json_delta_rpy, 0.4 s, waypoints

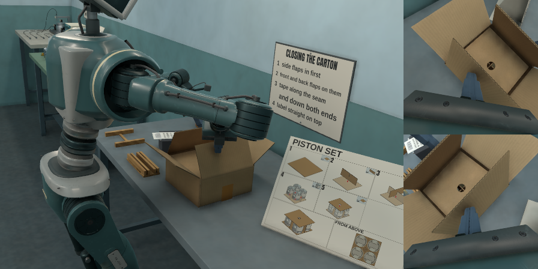R 403 -111 195, 27 42 -87, 85 -53 1, 0. L 457 81 194, 30 -40 -87, -79 -61 1, 0. Base. Camera -314 -1158 733, 49 79 -36, 86 -51 5

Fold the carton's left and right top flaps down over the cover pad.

{"right": {"position": {"x": -3.9, "y": 43.3, "z": -54.7}, "rotation": {"roll": 0.6, "pitch": 0.6, "yaw": -0.7}, "grip": 0.52}, "left": {"position": {"x": 0.3, "y": -40.9, "z": -60.9}, "rotation": {"roll": -0.1, "pitch": 0.2, "yaw": -0.1}}, "base": {"forward": 0.1, "left": 0.1, "turn_left": 0.0}}
